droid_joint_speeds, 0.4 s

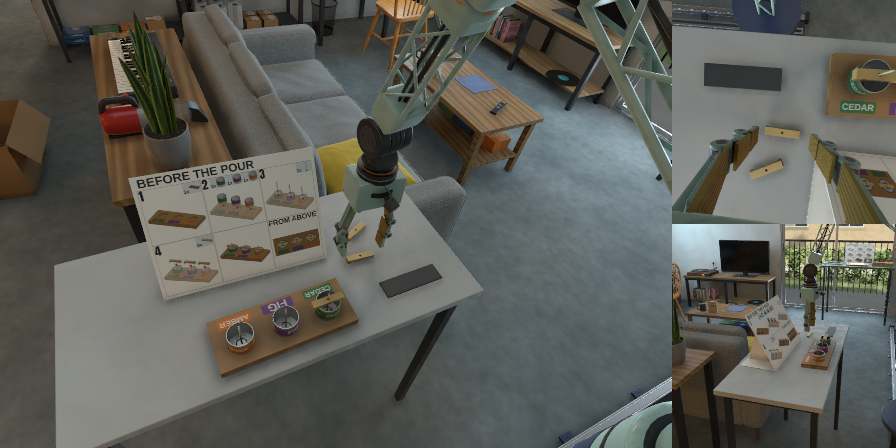R joints -13 50 110 2 20 14, 736 167 68, -1 1 -100, 6 100 1, 98. Torso joints 260. Base. Camera 172 569 872, 59 -33 -73, -41 -91 8

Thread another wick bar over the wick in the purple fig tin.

[0.01, 0.04, -0.02, -0.01, 0.00, 0.01, 0.45, 0.000, 0.000, 0.000, 0.000]
